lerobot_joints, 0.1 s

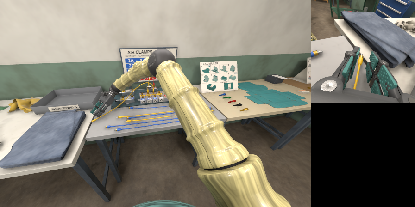R joints 117 -1 29 67 33 -77 59, 787 186 53, -52 70 -49, 80 60 0, 27. Torso joints 443. Base. Head -18 34. Camera 134 -28 509, 78 -26 -57, -32 -95 0
{"j1.pos": 117.4, "j2.pos": -1.4, "j3.pos": 29.4, "j4.pos": 67.5, "j5.pos": 32.7, "j6.pos": -77.1, "j7.pos": 59.2, "grip.pos": 24, "t1.pos": 442.8, "forward.pos": 0.0, "left.pos": 0.0, "turn_left.pos": 0.0, "pan.pos": -18.4, "tilt.pos": 34.4}

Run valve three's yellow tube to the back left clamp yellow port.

{"j1.pos": 117.9, "j2.pos": -1.7, "j3.pos": 29.2, "j4.pos": 68.2, "j5.pos": 32.7, "j6.pos": -76.1, "j7.pos": 59.3, "grip.pos": 23, "t1.pos": 442.9, "forward.pos": -0.1, "left.pos": 0.0, "turn_left.pos": 0.0, "pan.pos": -18.3, "tilt.pos": 34.5}
